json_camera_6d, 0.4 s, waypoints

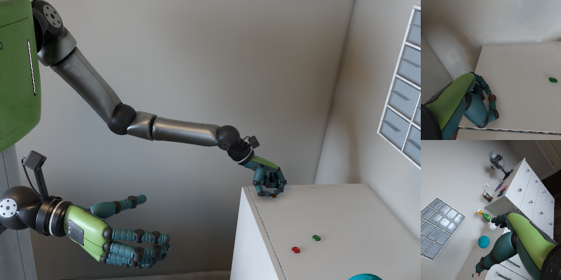R -101 134 679, 89 -8 45, 43 46 -78, 96, tips 15 -12 123, 21 106 124, 4 106 125, -13 107 122, -28 104 102. L 184 168 1187, 19 98 -3, -87 15 -46, 7, tips 18 -30 107, 18 -62 108, 6 -43 68, -10 -41 60, -22 -41 54. Camera 674, 7 -89 -45
{"right": {"position": [-0.101, 0.134, 0.679], "rotation": [0.147, -0.886, -0.440, 0.433, 0.458, -0.776], "gripper": 0.096, "thumb": [0.015, -0.012, 0.123], "index": [0.021, 0.106, 0.124], "middle": [0.004, 0.106, 0.125], "ring": [-0.013, 0.107, 0.122], "little": [-0.028, 0.104, 0.102]}, "left": {"position": [0.184, 0.168, 1.187], "rotation": [0.452, -0.113, -0.885, -0.872, 0.153, -0.465], "gripper": 0.007, "thumb": [0.018, -0.030, 0.107], "index": [0.018, -0.062, 0.108], "middle": [0.006, -0.043, 0.068], "ring": [-0.010, -0.041, 0.060], "little": [-0.022, -0.041, 0.054]}}

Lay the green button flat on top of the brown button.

{"right": {"position": [-0.101, 0.134, 0.679], "rotation": [0.147, -0.886, -0.440, 0.433, 0.458, -0.776], "gripper": 0.096, "thumb": [0.015, -0.012, 0.123], "index": [0.021, 0.106, 0.124], "middle": [0.004, 0.106, 0.125], "ring": [-0.013, 0.107, 0.122], "little": [-0.028, 0.104, 0.102]}, "left": {"position": [0.183, 0.176, 1.191], "rotation": [0.453, -0.112, -0.885, -0.872, 0.153, -0.465], "gripper": 0.005, "thumb": [0.017, -0.031, 0.106], "index": [0.018, -0.059, 0.107], "middle": [0.006, -0.043, 0.067], "ring": [-0.010, -0.041, 0.059], "little": [-0.021, -0.041, 0.054]}}
